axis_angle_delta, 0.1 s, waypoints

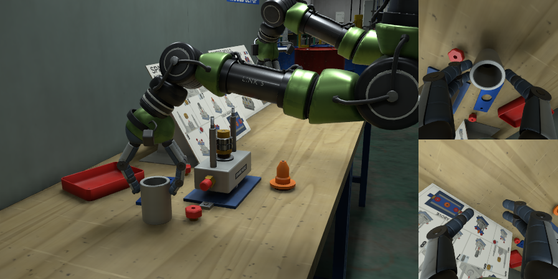R 601 -168 174, -1 0 -100, -87 49 1, 51, tips 0 -35 145, 12 33 147, -12 33 147. L 495 368 69, -1 0 -100, 76 66 -1, 55, tips 0 36 145, 12 -36 147, -12 -36 147. Base. Camera -89 862 365, 64 -72 -26, -75 -66 -3

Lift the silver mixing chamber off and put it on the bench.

right position: 0.0 -0.1 0.0; gripper: 5.1; thumb: 0.0 0.0 0.0; index: 0.0 0.0 0.0; middle: 0.0 0.0 0.0
left position: 0.0 0.0 0.1; gripper: 6.1; thumb: 0.0 0.5 0.0; index: 0.0 -0.5 0.0; middle: 0.0 -0.5 0.0
base: 0.0 0.0 0.0
